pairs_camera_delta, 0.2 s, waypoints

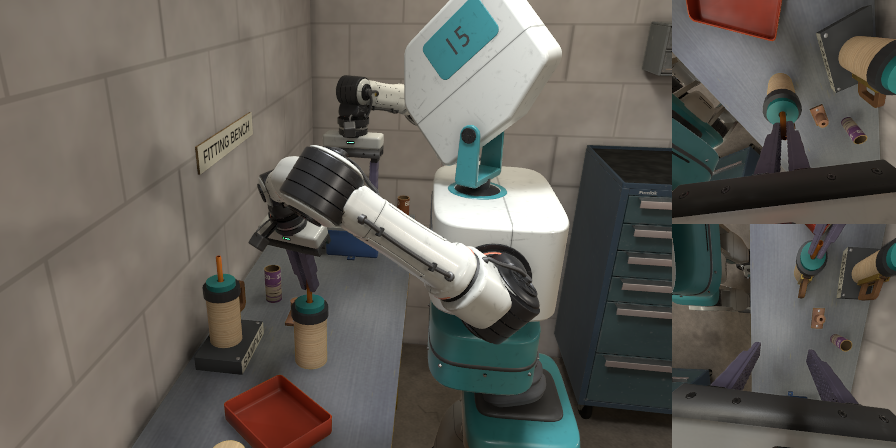R 38 -45 1281, 0 93 38, -97 -10 24, 80. L -55 123 1150, 18 74 65, -88 -18 44, 10. Base. Camera 748, -1 -92 -39

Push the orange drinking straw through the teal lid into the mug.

R: position x=+0 y=+0 z=+0 | L: position x=+0 y=+5 z=+2 rotation rx=-0.1 ry=+0.0 rz=+0.1 grip=-2 | base forward=+0 left=+0 turn_left=+0.0
